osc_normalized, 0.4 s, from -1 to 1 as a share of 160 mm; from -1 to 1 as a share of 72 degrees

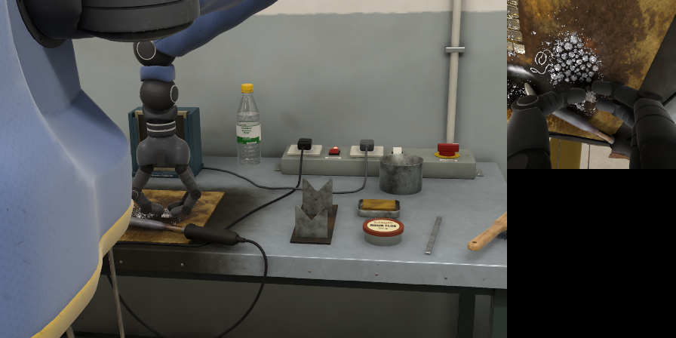R 702 -54 17, 0 0 -100, 18 -98 0, 11, tips 0 -20 158, 15 9 160, -15 19 160. Camera -696 -507 555, 94 18 -29, 18 -98 -3

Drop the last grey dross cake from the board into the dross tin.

[0.000, -0.002, 0.189, 0.000, 0.000, 0.000, 0.90, 0.000, 0.000, 0.000, 0.000, 0.000, 0.000, 0.000, 0.000, 0.000]
